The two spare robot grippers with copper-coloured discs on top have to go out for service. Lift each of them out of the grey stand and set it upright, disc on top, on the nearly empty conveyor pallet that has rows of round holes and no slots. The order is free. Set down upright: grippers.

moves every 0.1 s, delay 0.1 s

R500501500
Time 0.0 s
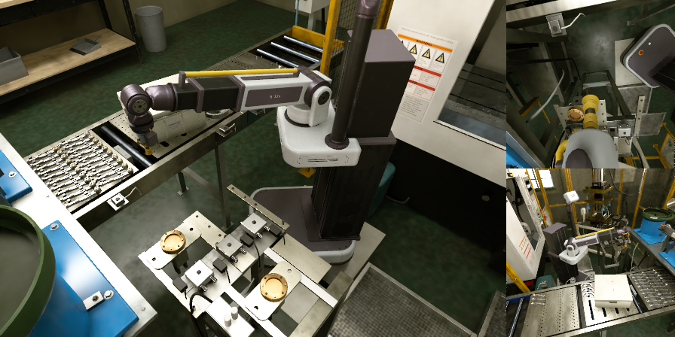C545 R418673441496600500560502580040e441632454

R503499496500499500500
R507497489500498501500
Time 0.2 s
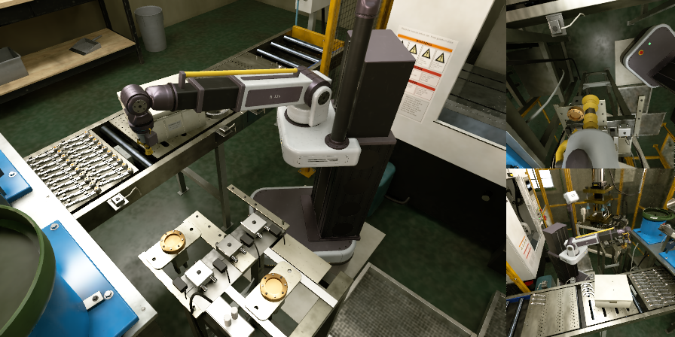C545 R418672441496600500560502580040e441632454

R514493478498496503500
R521489469496494505500
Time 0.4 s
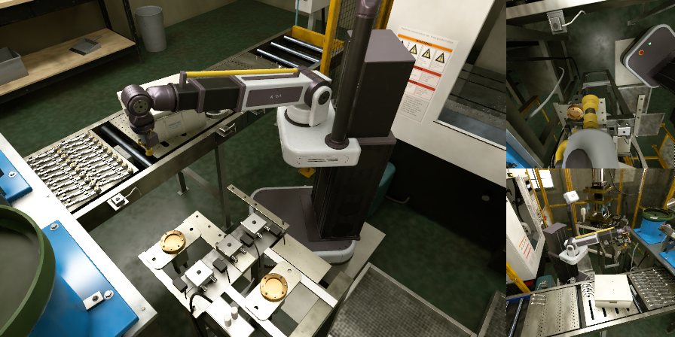C545 R420672439496600500559503581040e442632453

R528486460493492509500
R534485454489491513500
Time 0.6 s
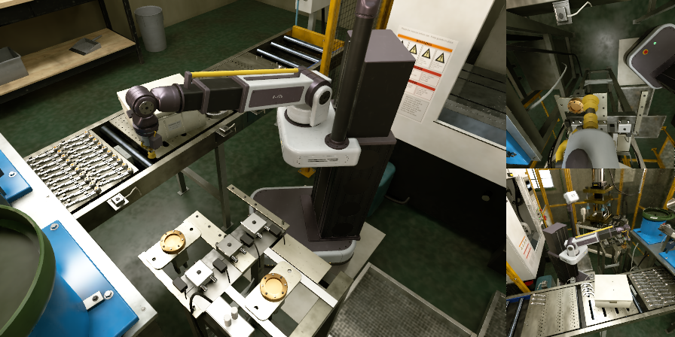C545 R424669432492600496555508583040e446630449

R538486450485490517500
R541487449481490518500
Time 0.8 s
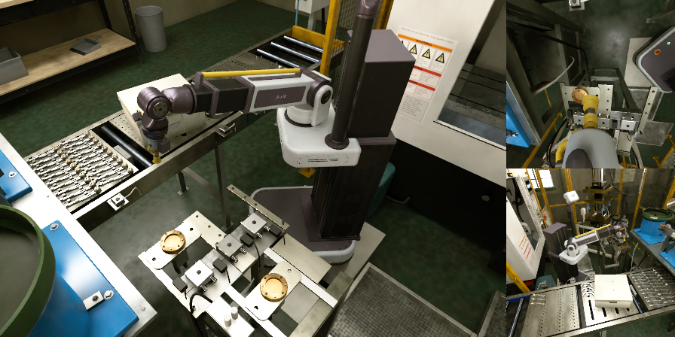C545 R431666423483598488549519585040e455628445

R544491449479490518500
R547495448478490517500
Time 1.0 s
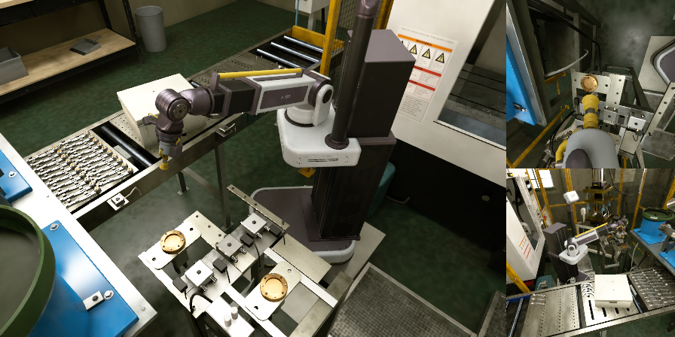C545 R439663413472593474540535585040e466628443

R550501448479490515500
R552507448482489511500
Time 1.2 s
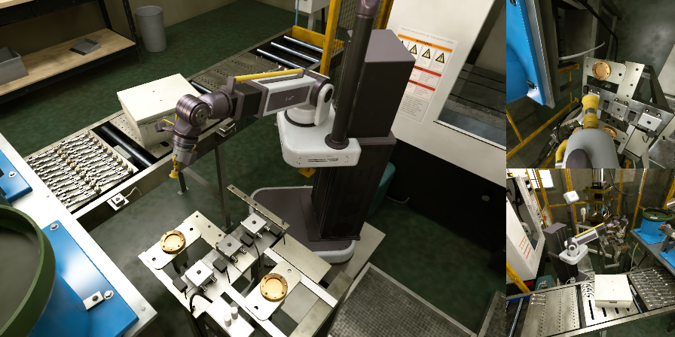C545 R448662404465585460529551581040e478630441

R554514449488490505500
R554518451494490500500
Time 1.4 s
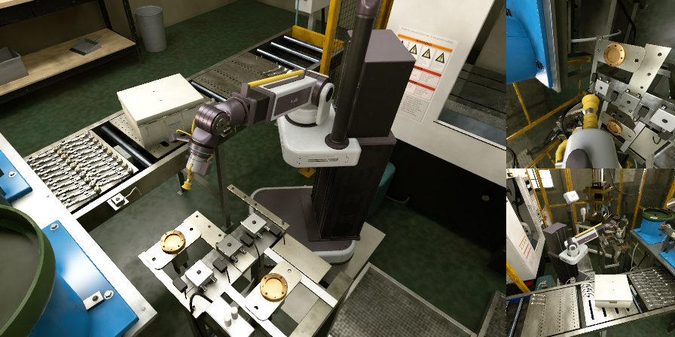C545 R458664394462577448520561577040e488634439

R554523453503490495500
R555526455511490491500
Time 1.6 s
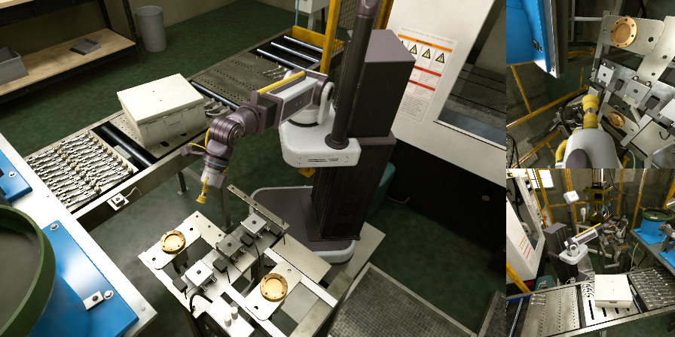C545 R468667385466576444516563576040e496638434

R555529458518491488500
R553529462523492487500
